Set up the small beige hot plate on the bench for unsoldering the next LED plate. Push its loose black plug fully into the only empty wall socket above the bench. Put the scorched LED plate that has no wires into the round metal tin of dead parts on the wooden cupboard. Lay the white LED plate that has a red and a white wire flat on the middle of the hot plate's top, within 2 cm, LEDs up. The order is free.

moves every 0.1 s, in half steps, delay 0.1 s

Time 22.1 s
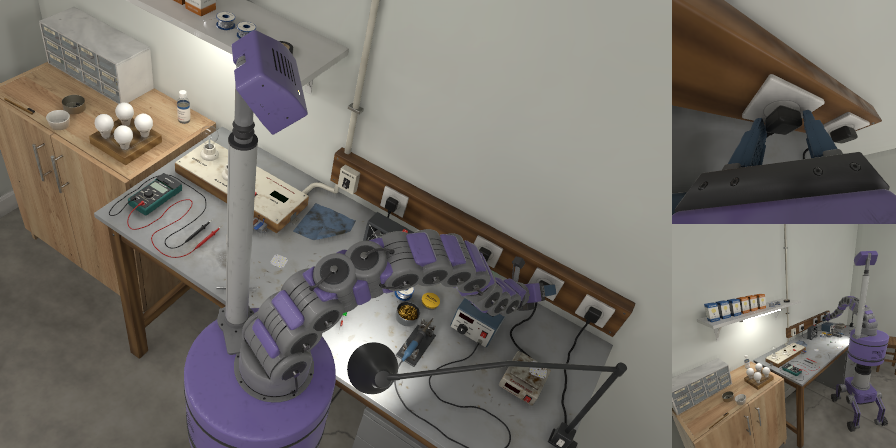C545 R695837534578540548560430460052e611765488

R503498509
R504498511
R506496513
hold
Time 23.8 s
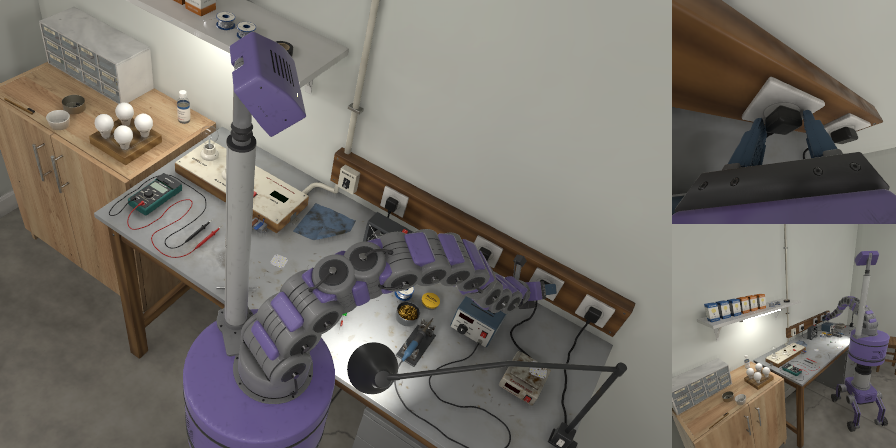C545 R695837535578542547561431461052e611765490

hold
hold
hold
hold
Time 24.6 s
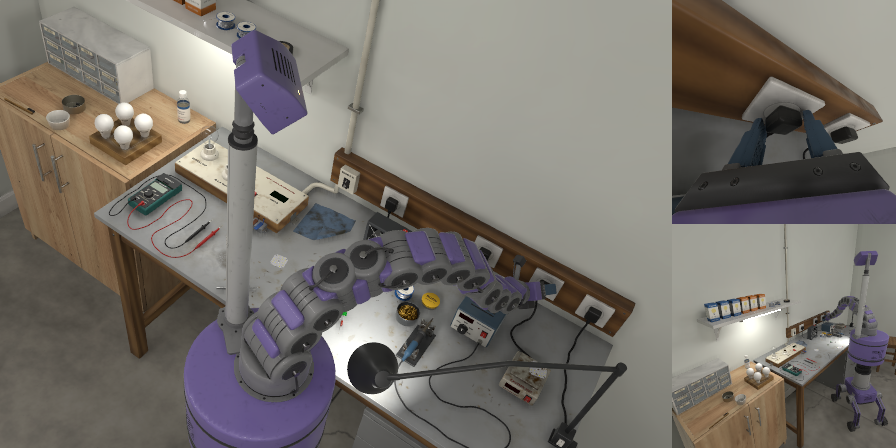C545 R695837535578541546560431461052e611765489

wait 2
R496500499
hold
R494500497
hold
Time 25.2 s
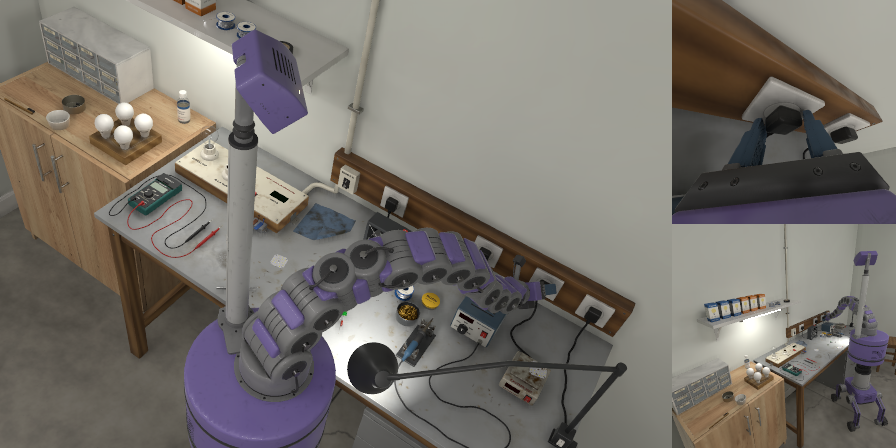C545 R695837535578541546560430461052e611764489

hold
R496500499498500502512
R498498502
R501494504
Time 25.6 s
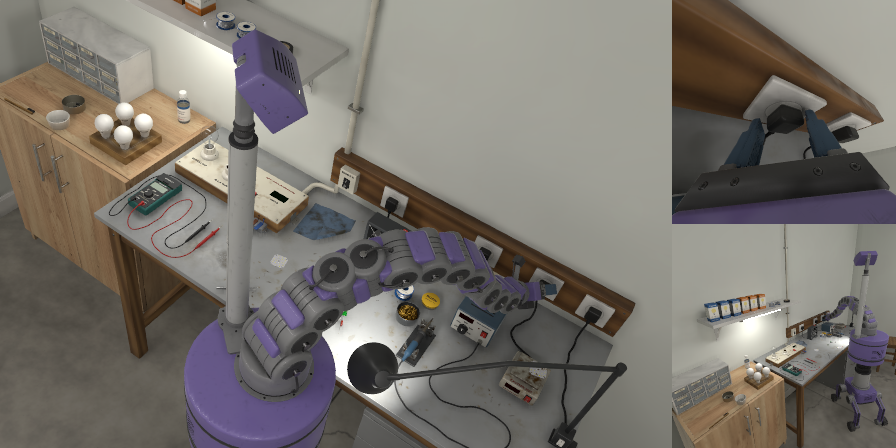C545 R695837535578542546560430461063e611764489

R500494500
hold
hold
hold
hold
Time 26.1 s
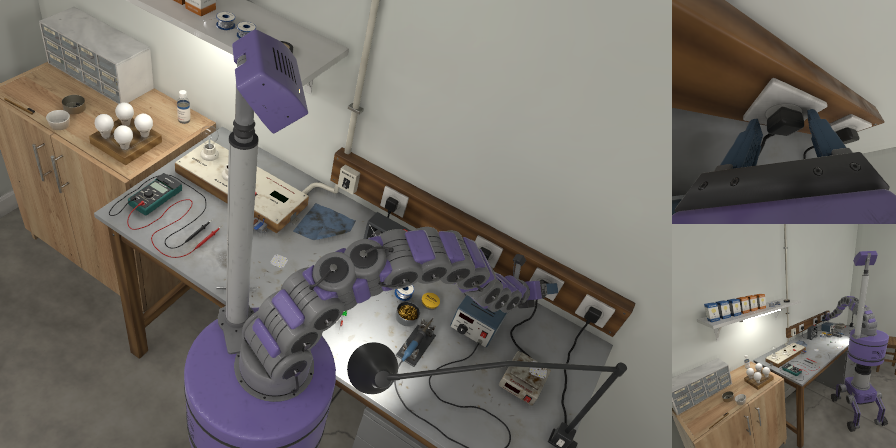C545 R695837536578542546561431461064e611764489

R486486489
R471474479502500500500
R463464459507510507500
R461466436513524519500
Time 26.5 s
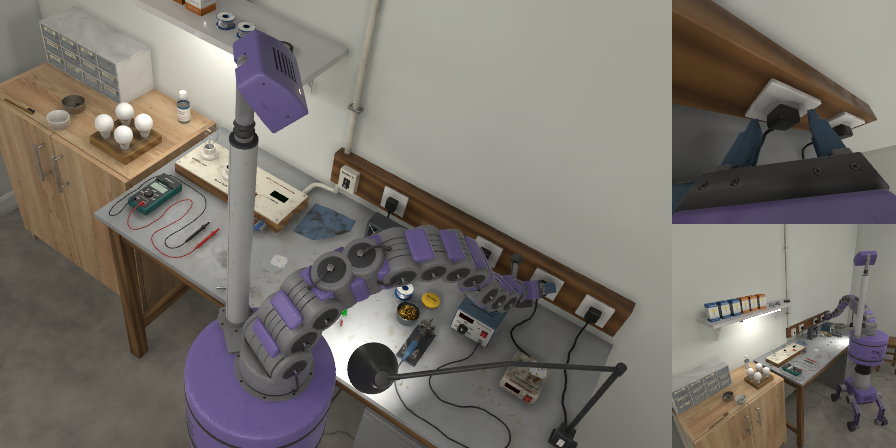C545 R691833533578542546561431460064e610761487

R466470419521540528500
R469482411528554536500
R475488412530558536500
R478494419529558532500
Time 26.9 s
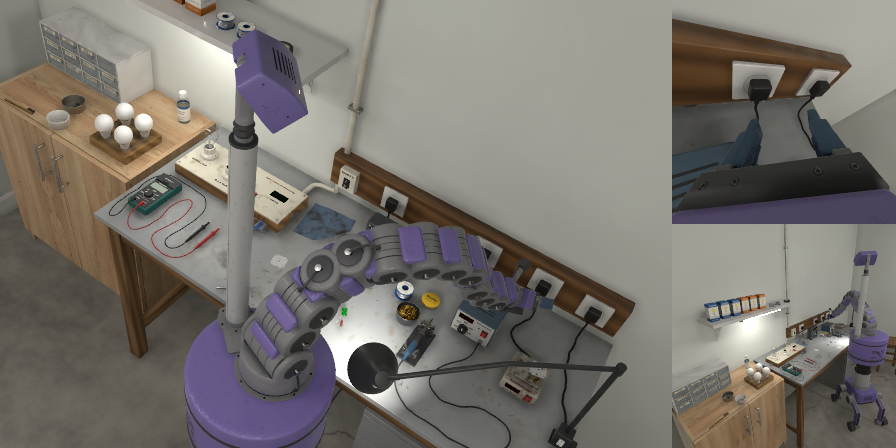C545 R683828514580554526553457427064e603746477

R480498419528562527500
R480502419528564525500
R480502417529568519500e492472521
R481504413528572515500e495482517
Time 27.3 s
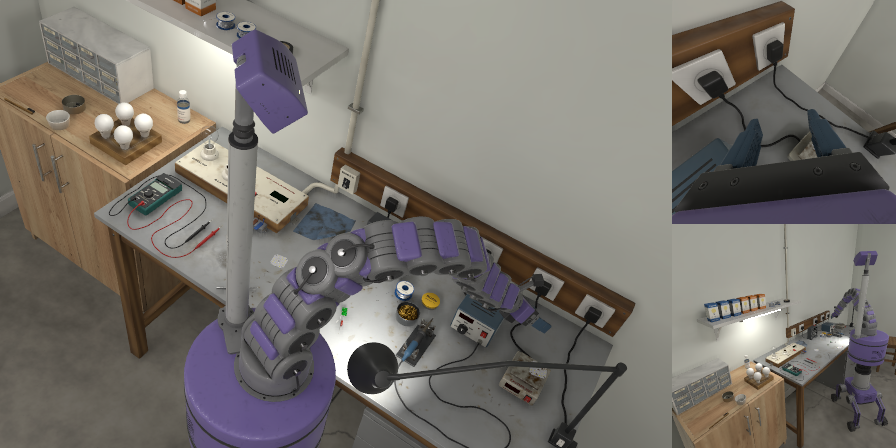C545 R680828500577564505524479405064e601741477

R482508418526570511500
R483512426523566508500
R484520444515548505500
R488520463508528501500
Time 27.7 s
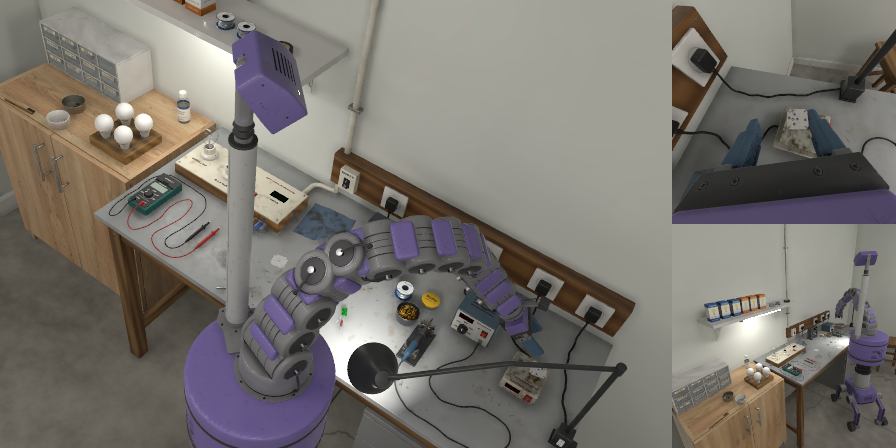C545 R676831484569570482477497403064e600739477

R493510481504514501500
hold
hold
hold
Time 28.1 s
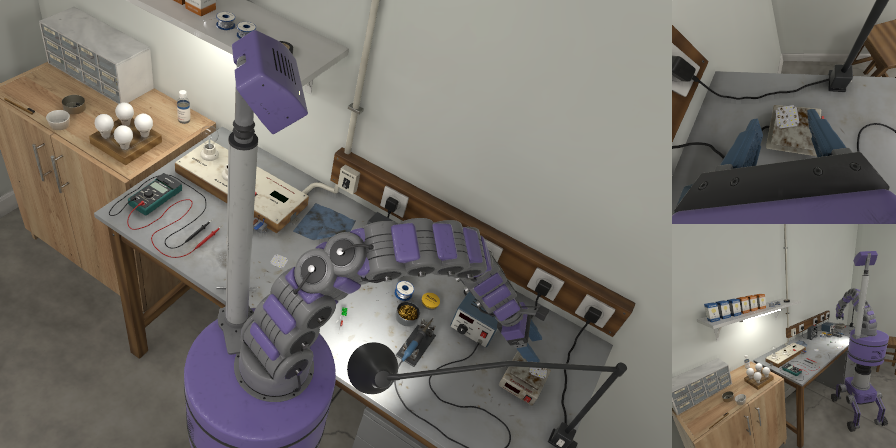C545 R675833481567571478469500405064e601741477

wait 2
R511514494500500500489
R524530490
R533542488
R528546489
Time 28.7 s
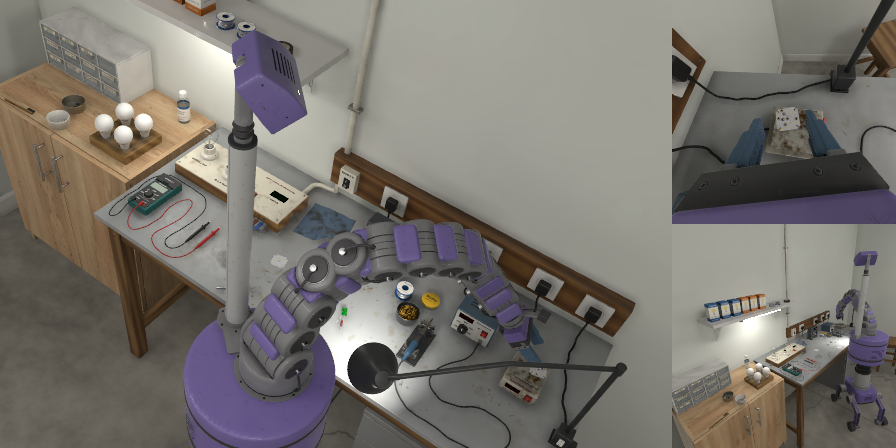C545 R679838480567571478469500405053e604747478

R518538491
R507530493
R501518496
R498510498
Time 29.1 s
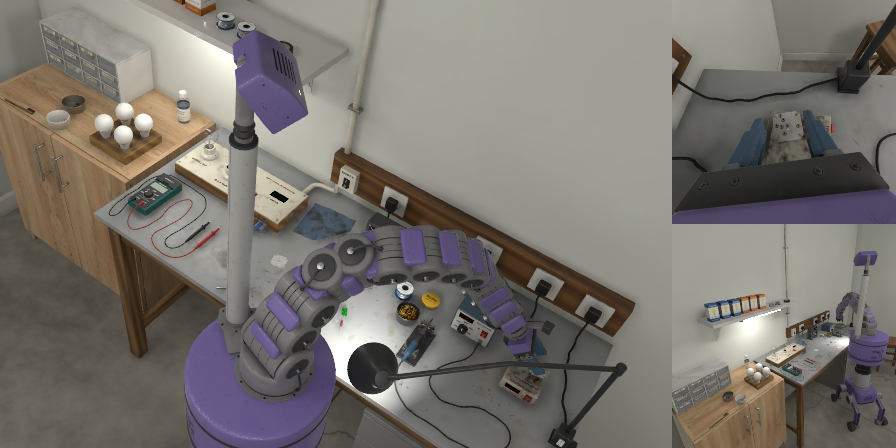C545 R683846478566571477469499405053e607753479

R498506500
R496506499
R498506498
R498506498
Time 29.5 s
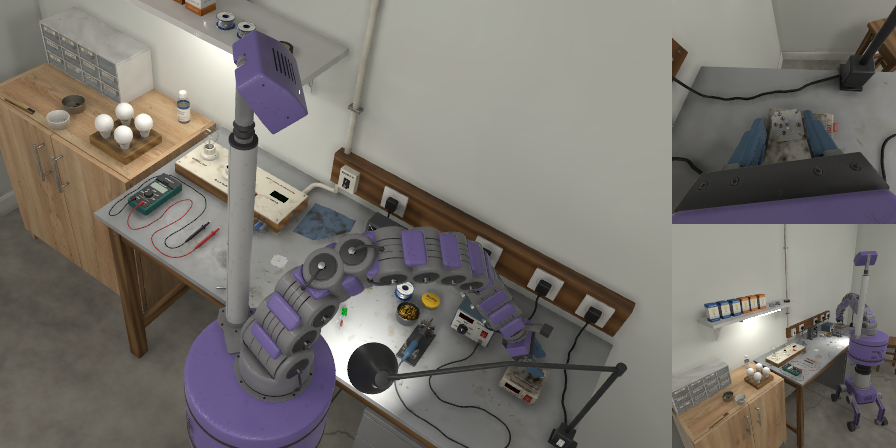C545 R683848479567571478469499405053e607755480

R498506498
R496506497
R496508497
R496510497
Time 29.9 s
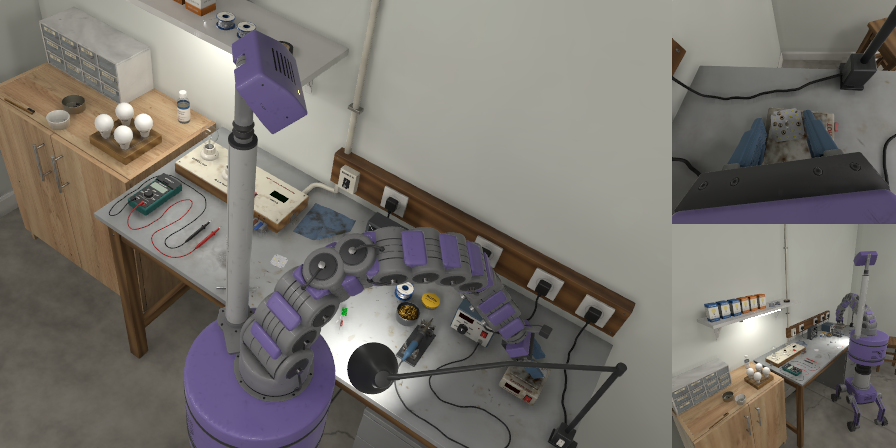C545 R683849479567571477469499405053e607756480

hold
R498510498
hold
hold
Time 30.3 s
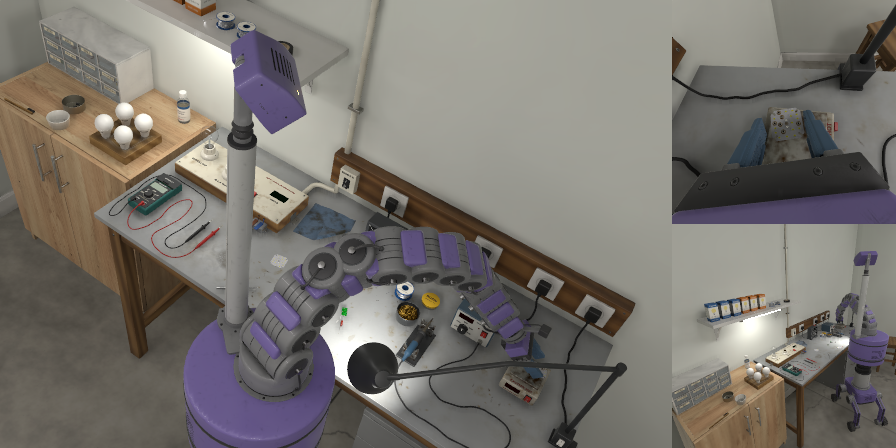C545 R683849479567570477469499405053e607756481

R498510498502500502500
hold
hold
R497510495502500500500
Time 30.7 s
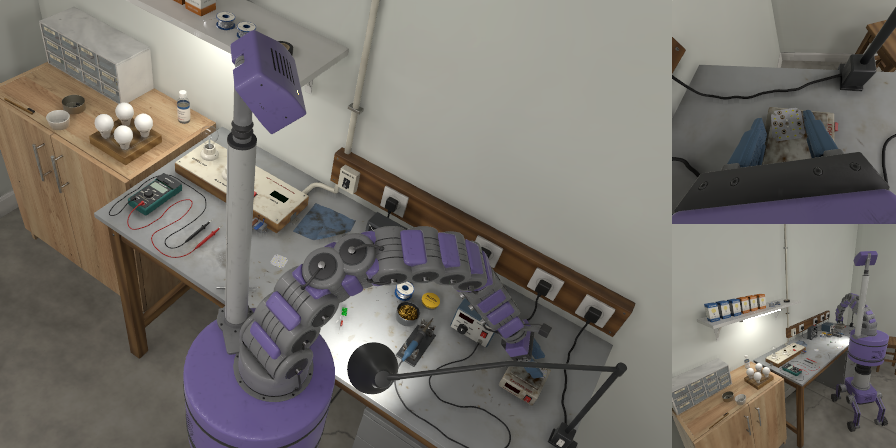C545 R683849479567570476469498405053e607756481

hold
hold
R498508498502500502500
hold
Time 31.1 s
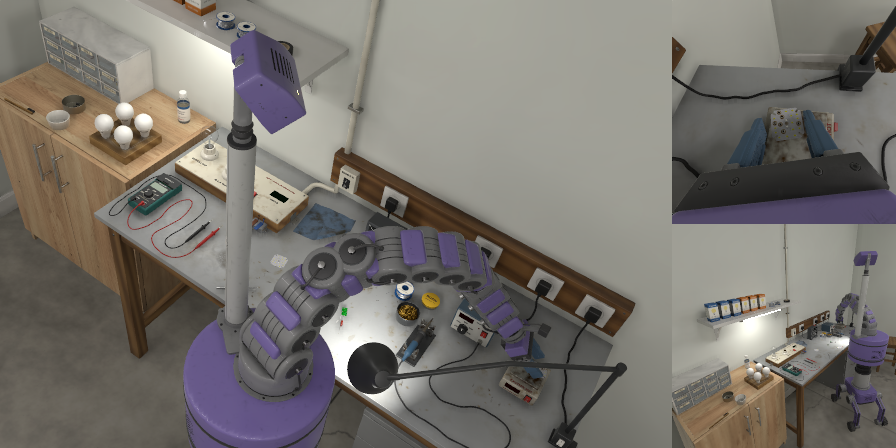C545 R683849479567570476469498405053e607756481

hold
hold
R499508496502500502500
hold
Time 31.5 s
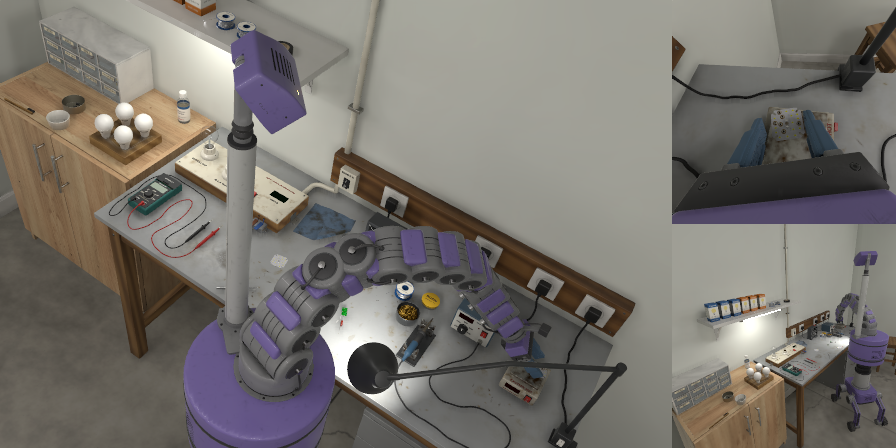C545 R683849479567570476469497405053e607756481

hold
hold
R498510498502500502487
hold
hold
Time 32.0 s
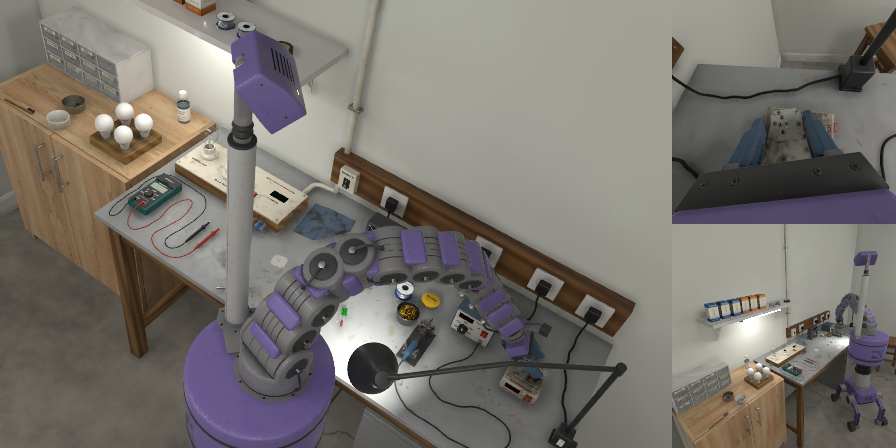C545 R683849479567571476469496405047e607756482

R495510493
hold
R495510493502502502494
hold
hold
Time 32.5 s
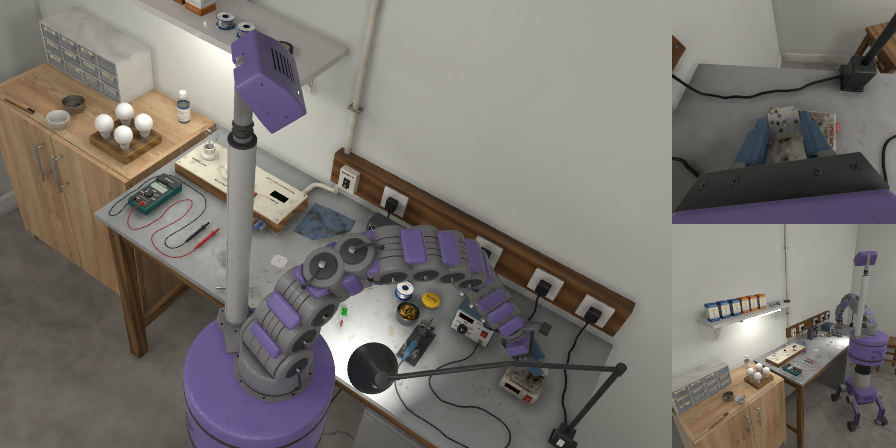C545 R683849479567570476469496405044e607756482

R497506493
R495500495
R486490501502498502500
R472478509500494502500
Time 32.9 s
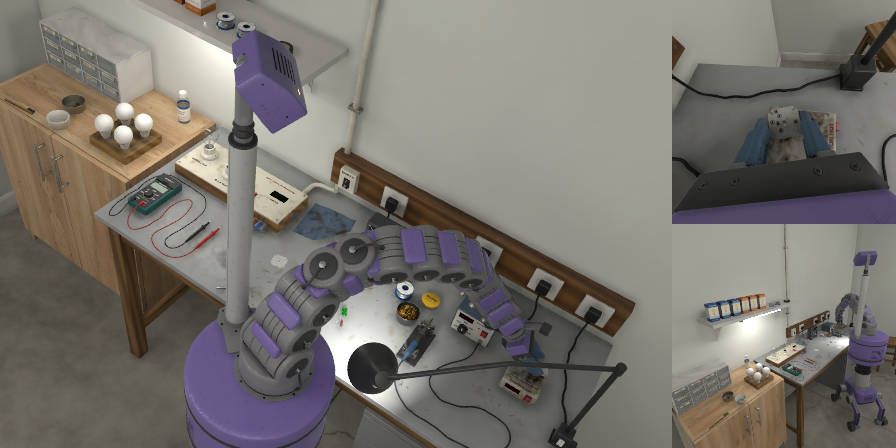C545 R682848480566571476469497405044e607755481

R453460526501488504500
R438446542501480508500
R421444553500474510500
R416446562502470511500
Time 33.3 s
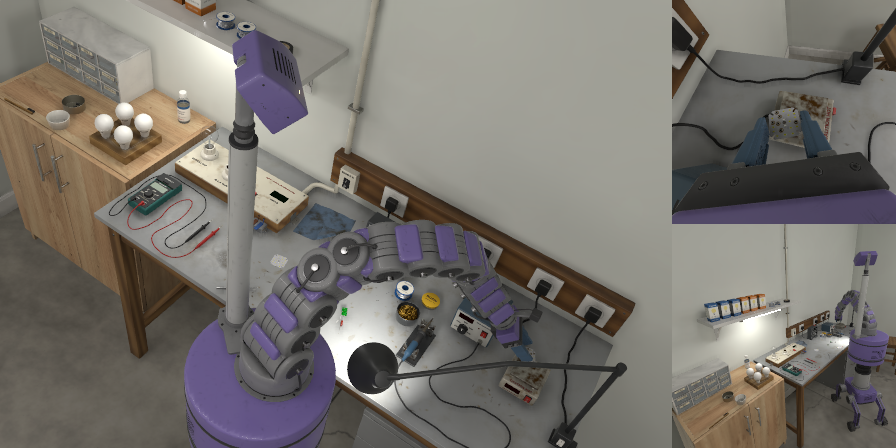C545 R670839489566574486483496401045e600742478

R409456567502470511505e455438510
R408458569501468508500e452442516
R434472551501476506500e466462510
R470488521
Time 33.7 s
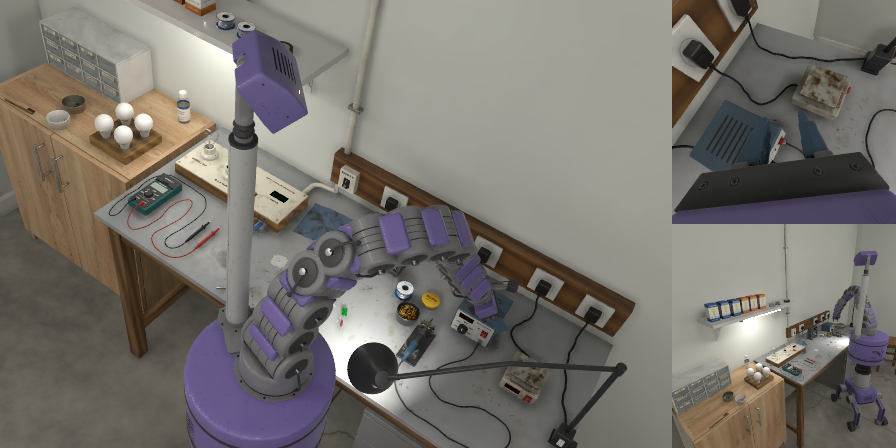C545 R652831503563577500505497400040e590731480

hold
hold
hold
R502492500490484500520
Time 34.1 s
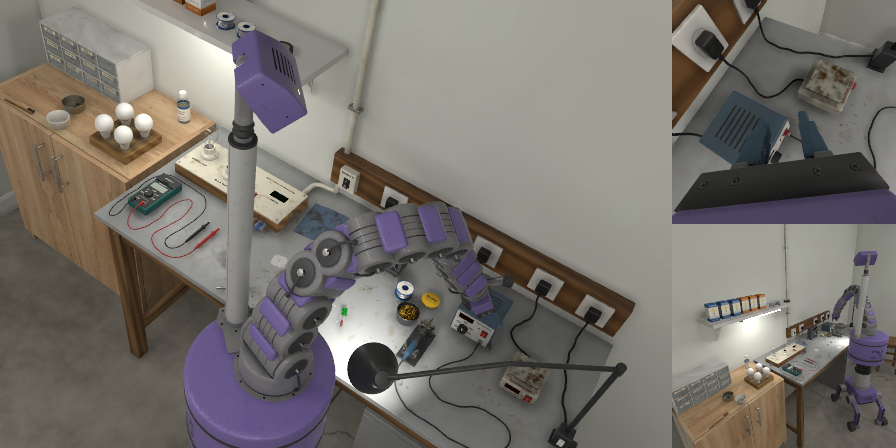C545 R652831503562578501505497400040e590731480

R508486503480468500500
R510484502469452501500
R508488503461438501500
R506492501459436501500
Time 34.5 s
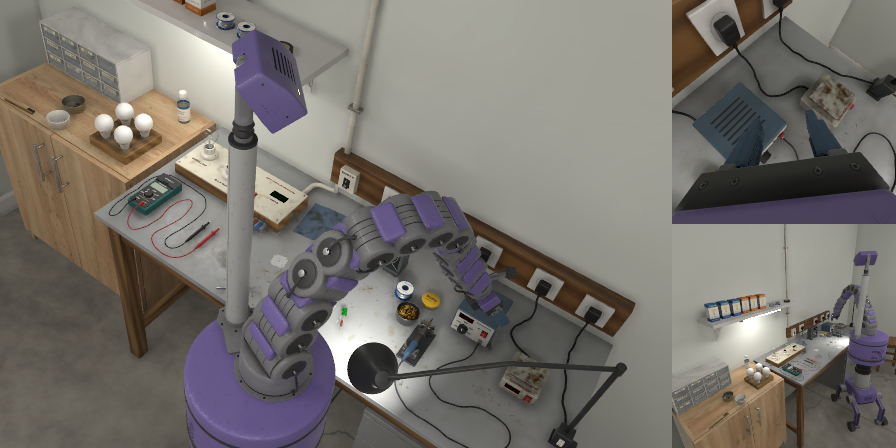C545 R654828504561579505538476411060e588727486

R506494501459436501500
R506496501458430498500
R506498501454422498500
R508496501452418497500
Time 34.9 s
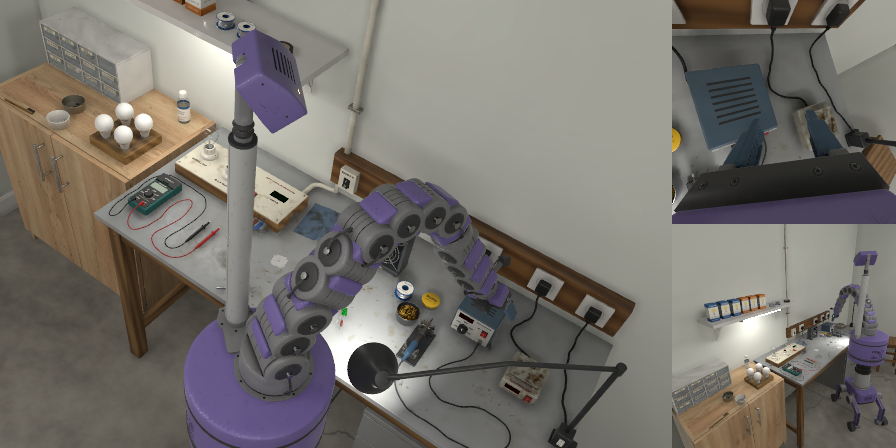C545 R655828505557581510575453454060e586727492

R510496500452418495500
R510496500452416495500
R511498498454416496500
R509500497454416496500
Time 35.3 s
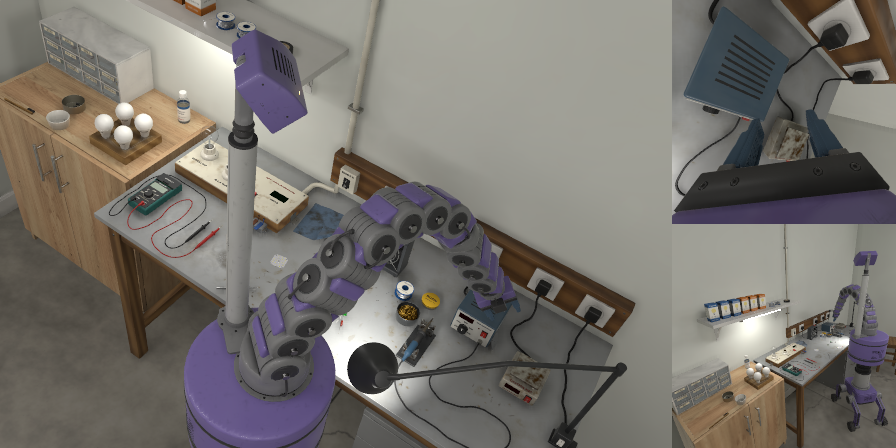C545 R658828505553584513582446516060e588727491

R509498497454416494500
R508498499456414494500
R508498499456414494500
R511500498458414494500
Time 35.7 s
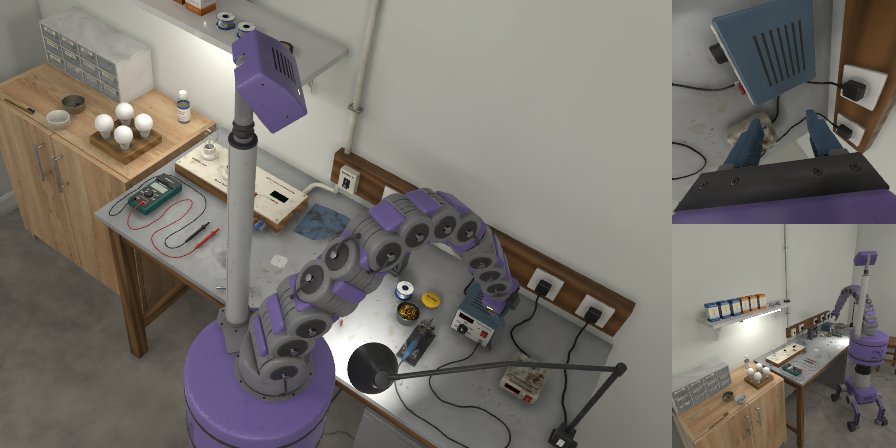C545 R660829505545588516543463583060e594727486

R509502497458412494500
R509502496460412495500
R507504497462412497500
R505506497462412499500
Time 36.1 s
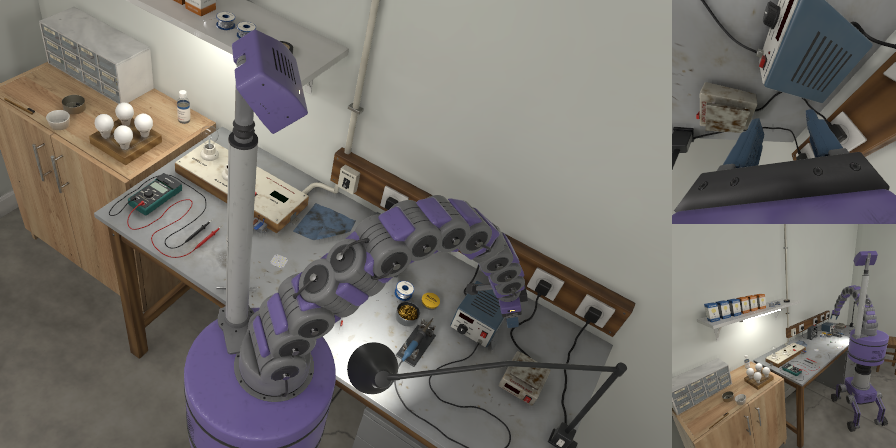C545 R662830505536592516479492597060e600728482

R509504496464410498500
R507504495467408500500
R507506495469408503500
R509508497471408503500
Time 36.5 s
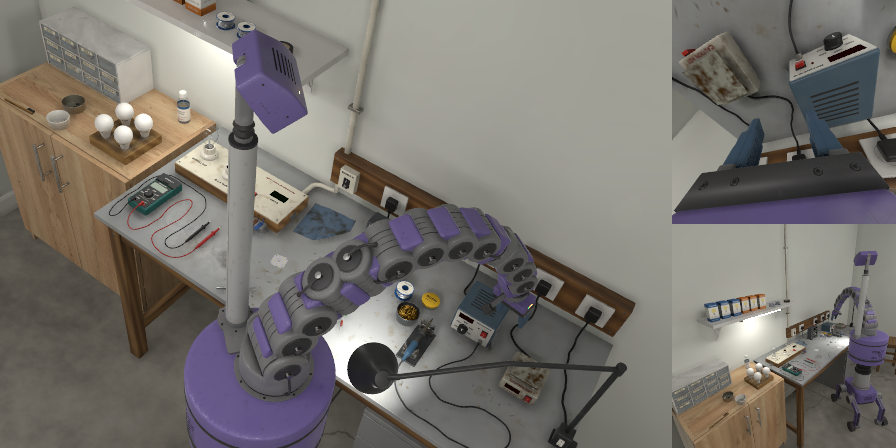C545 R663831505527595514427510568060e604730480

R505510495473408505500
R505508495477406506500
R505512495481406507500
R505514497484406509500
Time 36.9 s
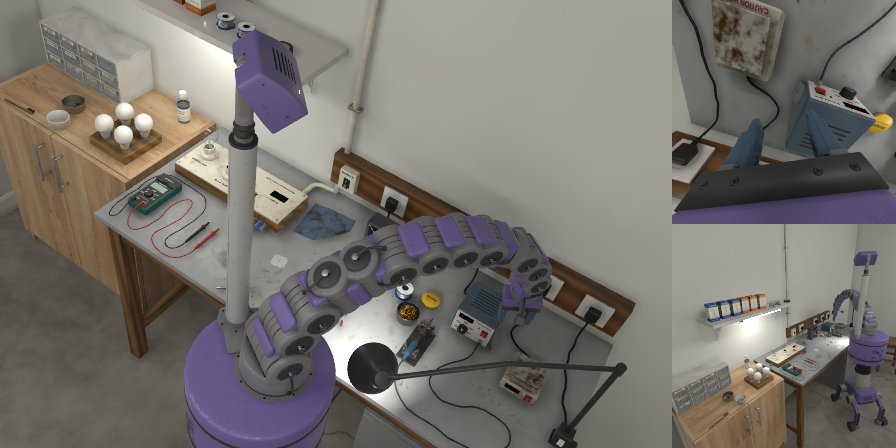C545 R665835504512599510401512494060e611737482

R507512495486404510500
R503518494490406512500
R503520494496410511500
R501524494500430510500
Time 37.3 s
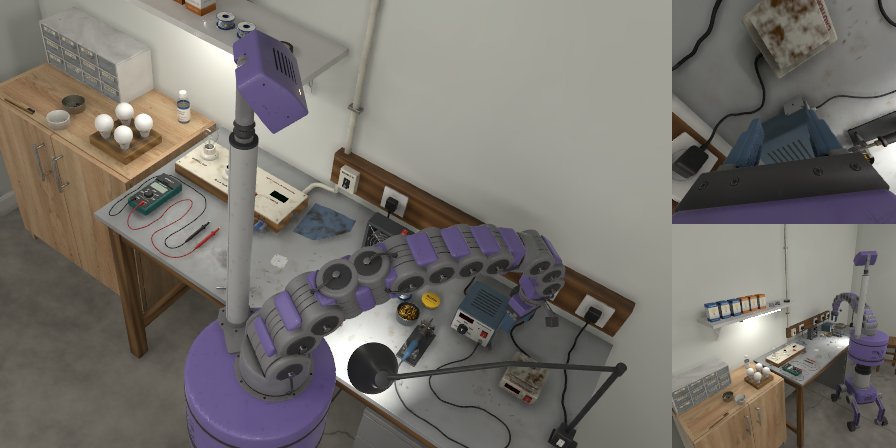C545 R667838503499600506422503437060e616744484

R501526492501456506500
R499518496499478504500
R498506498500492502500
R500496498
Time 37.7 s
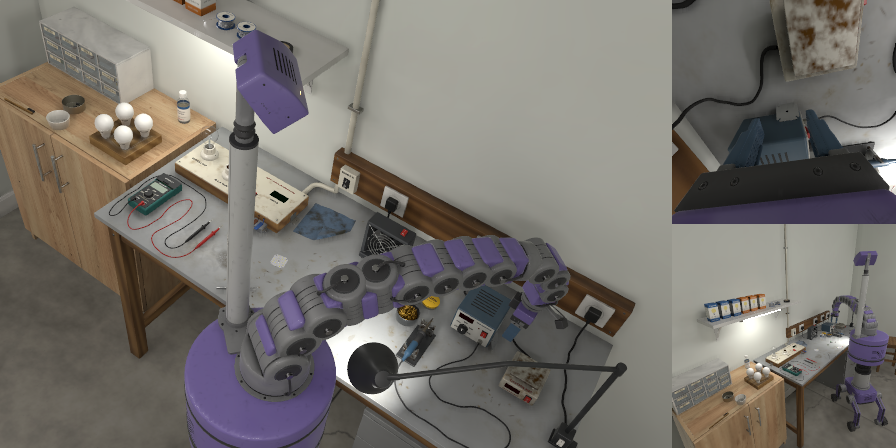C545 R667843503492600505444500417060e621753484

hold
hold
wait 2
R500496500
hold
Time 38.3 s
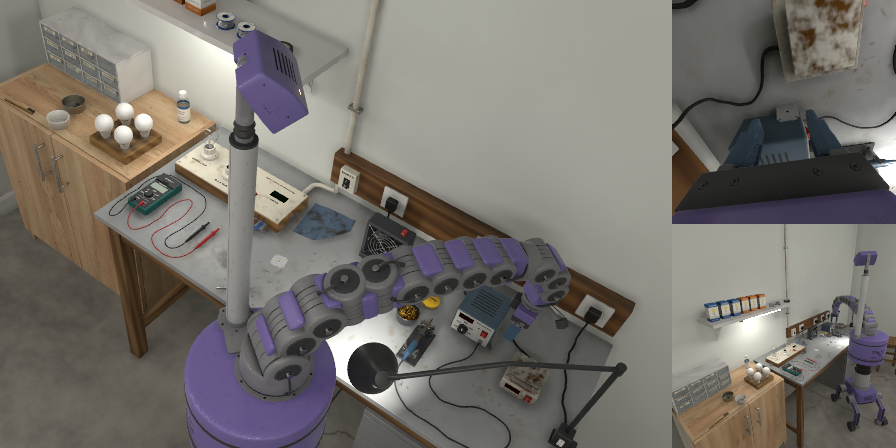C545 R667843502493600505444500417060e621753484

hold
hold
R492514501
R487534504502500500500
R483548503502500502500
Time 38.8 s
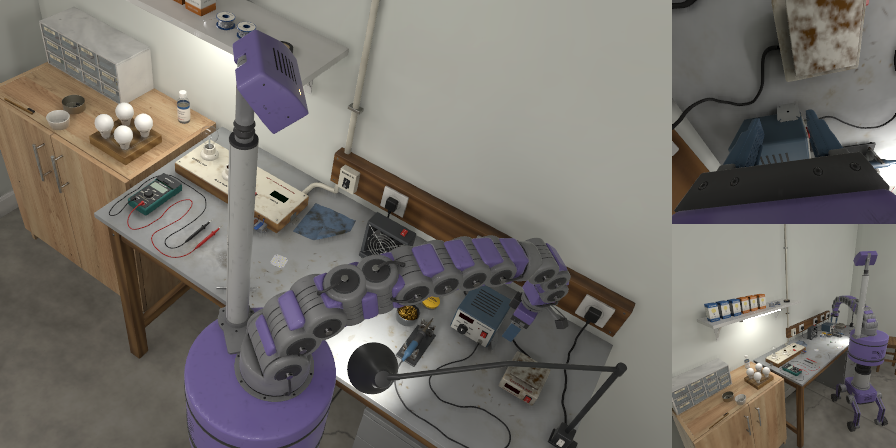C545 R666845503493600505444500417060e621755484

R483554503
R487552504
R489546504
R492534501
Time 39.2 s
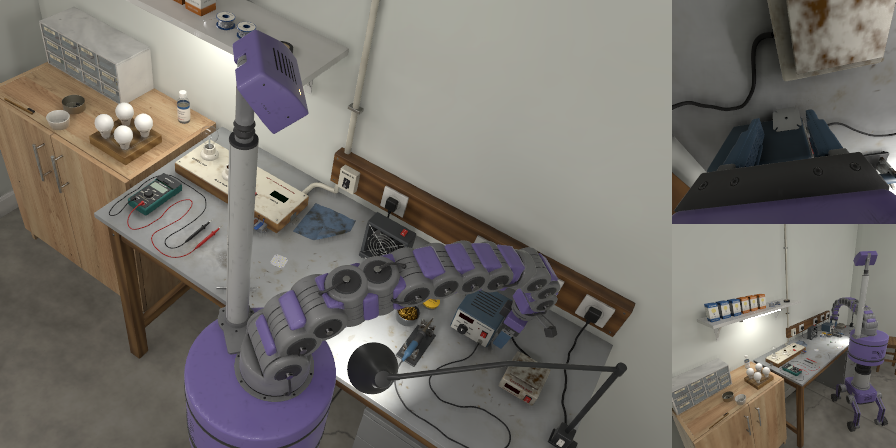C545 R664857504492599505444500417060e622762485

R494522499
R498514500
R500512500
R500510498
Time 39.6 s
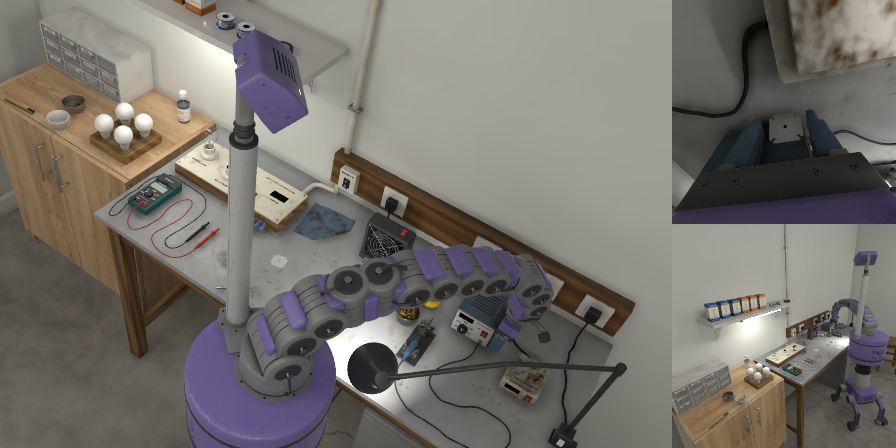C545 R663862505491599505444500417060e622764486

R498506498
hold
hold
hold
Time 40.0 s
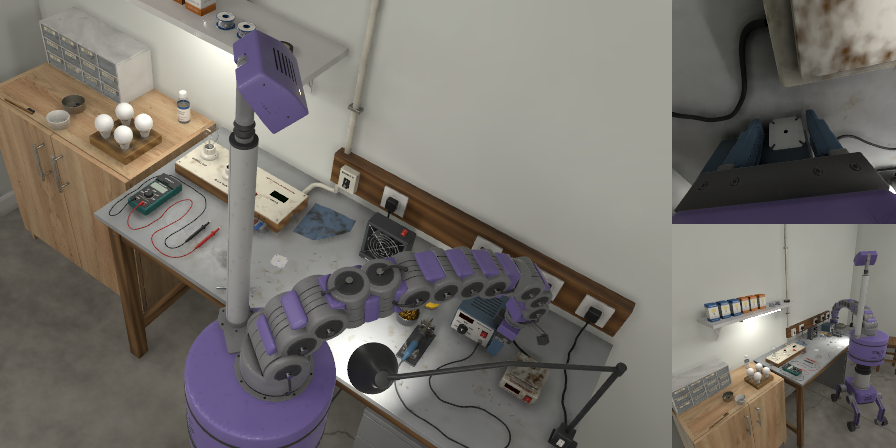C545 R663864505492599506444500417060e622766486

R500496498502500500479
hold
hold
hold
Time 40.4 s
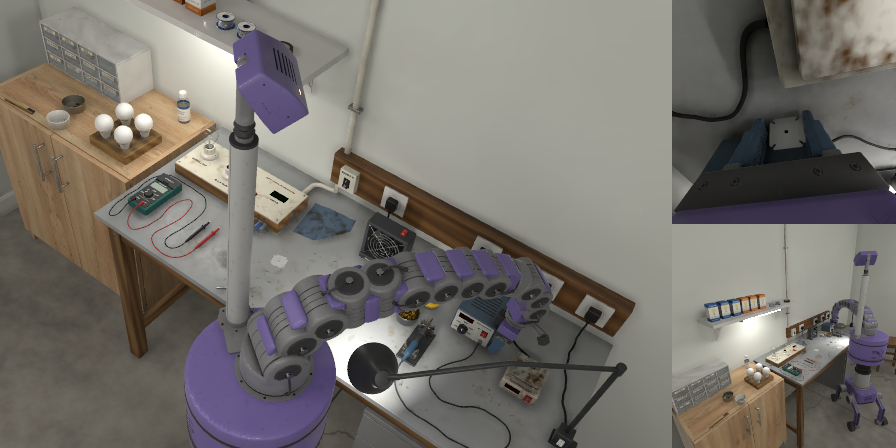C545 R663864505491599506444500417045e622766485

R498498498
hold
R498498498500500500493
R498498498500500500504
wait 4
R500492498
R501486496
R503476494
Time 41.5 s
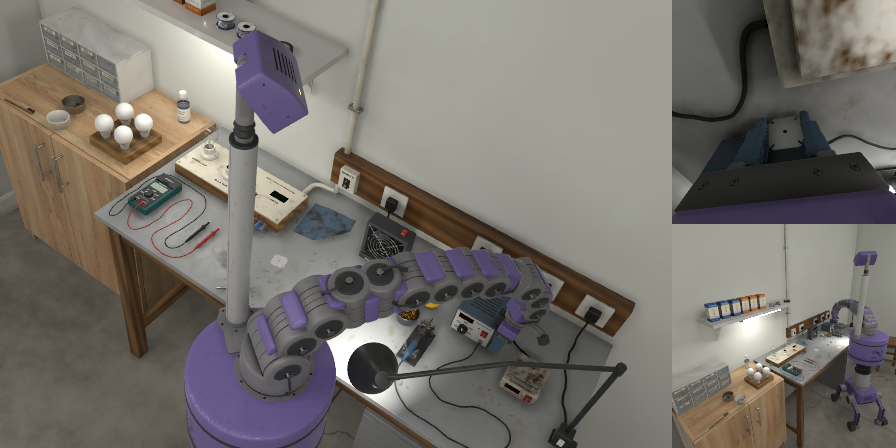C545 R663863505491599506444500417044e622765485

R505466495
R507442493
R510420492
R508406491500502500500
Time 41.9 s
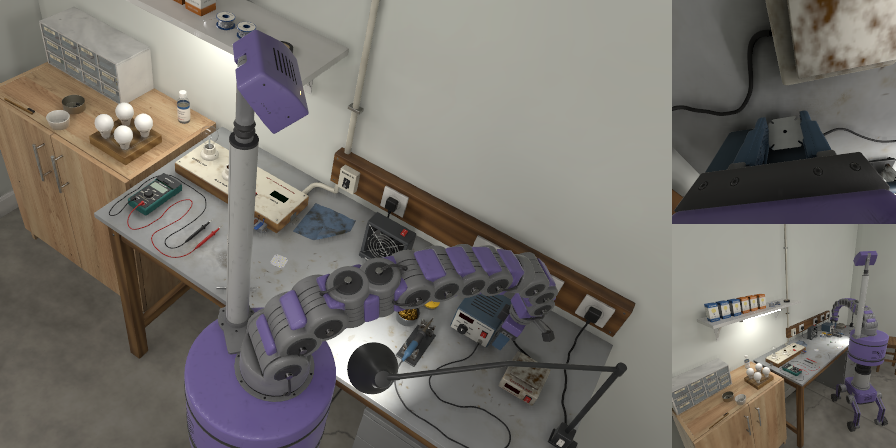C545 R665854504492599506444501417044e621757484

R501404496500502498500
R484408509501504494500
R463418524502506488500
R449430537501504484500
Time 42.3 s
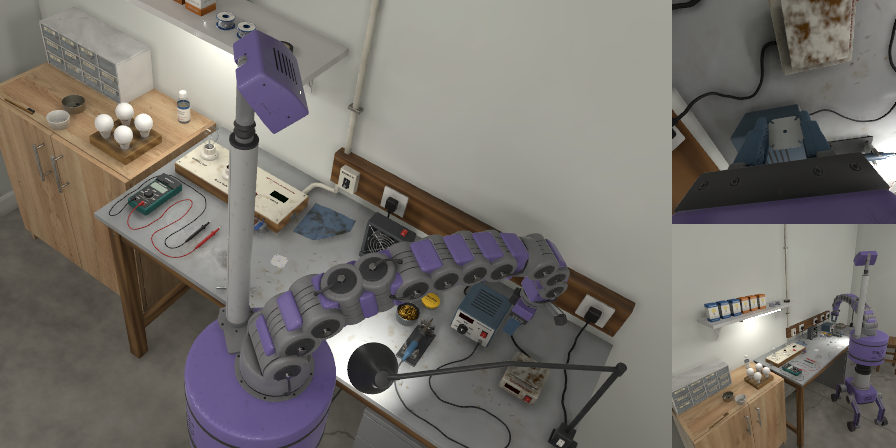C545 R664837504494600507442502418044e618745483

R436444541499498482500
R429458546497492481500
R426464548496486479500
R426470550494478479500
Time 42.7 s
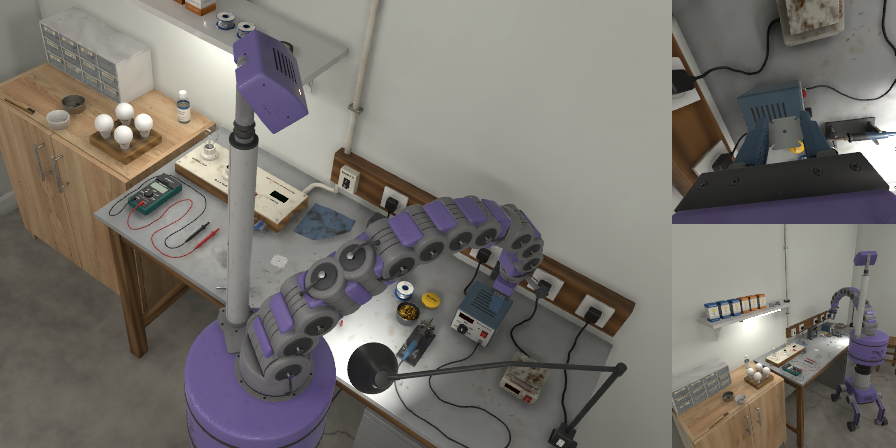C545 R651825513508599506444510418044e602727489

R424476549494470479500
R424482549494462479500
R422482551496454477500
R421484553496448475500
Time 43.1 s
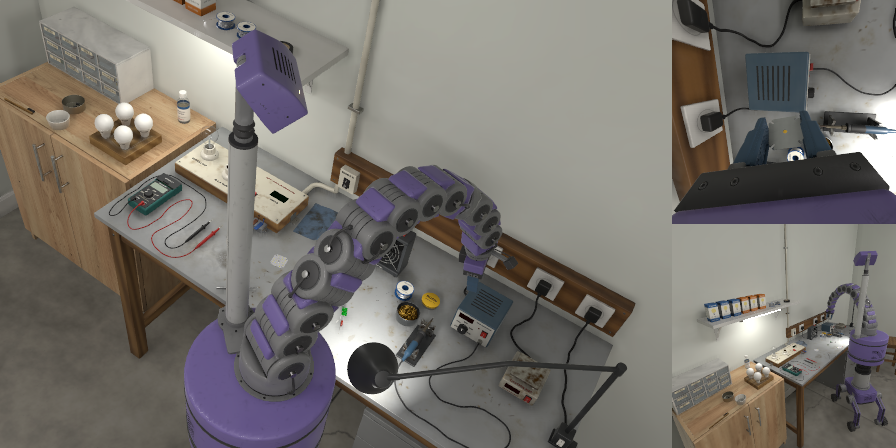C545 R635820524524597505465514407044e582717500

R423484553497444473500
R421488553497438473500
R421490555499434473500
R421490557499434471500
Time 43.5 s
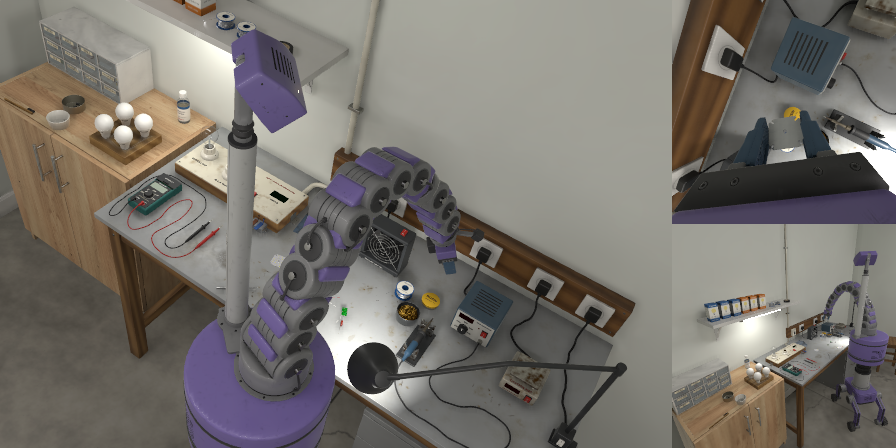C545 R619818536539591516509513401044e563713506

R418492558501434470500
R416490558503434470500
R421490557505440472500
R429494546503460482500
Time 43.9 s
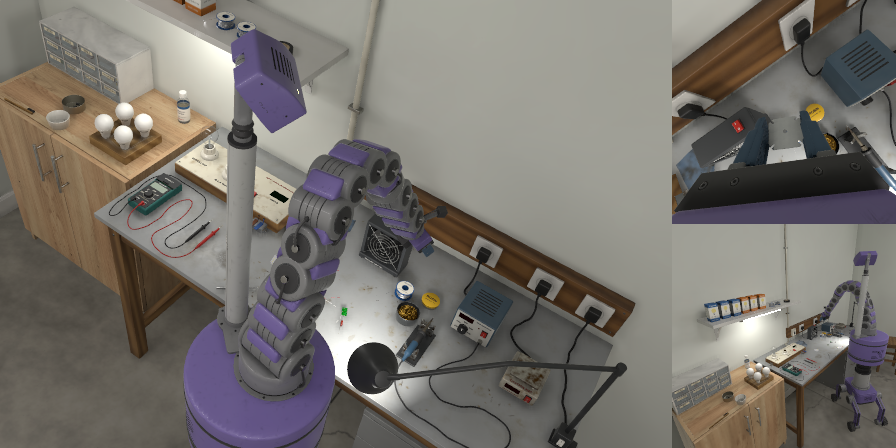C545 R602816550545581537557505418044e547713509

R443496534501480492500
R468498519501492496500
hold
hold
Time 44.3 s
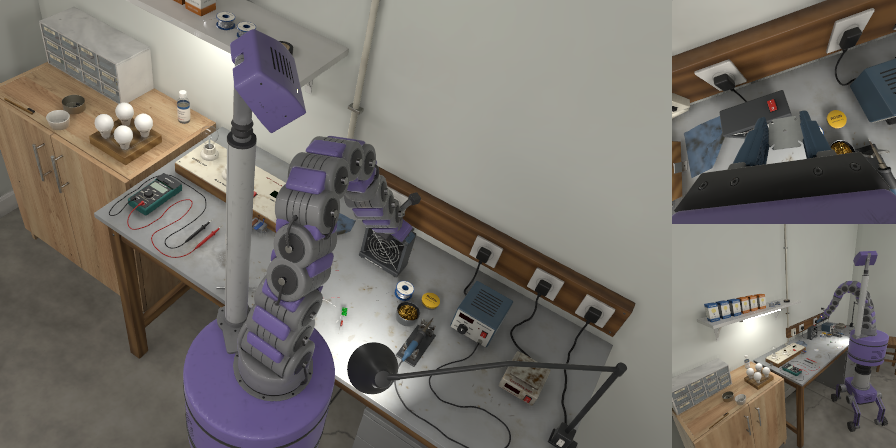C545 R590816558545576547573499431044e536715513

R501496496
hold
B497504506
B492511518
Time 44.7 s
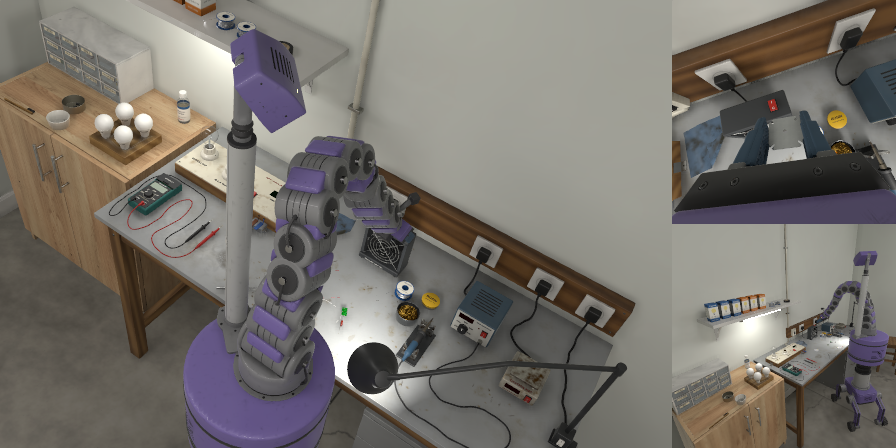C545 R590816558544576547573500431044e535715513

R496496501500500500500 B486519531
B481527542
B476533553
B471538562
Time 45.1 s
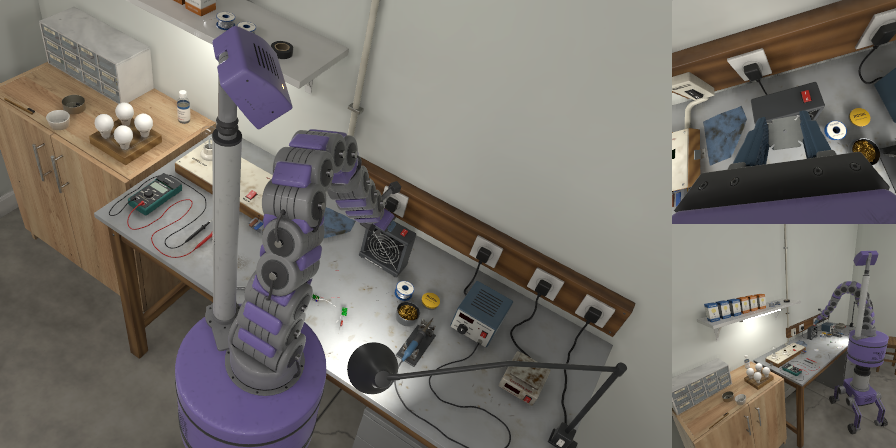C545 R573815569540576551578500438044e523715521

B467541569
B465543573
B464544576
B464544576
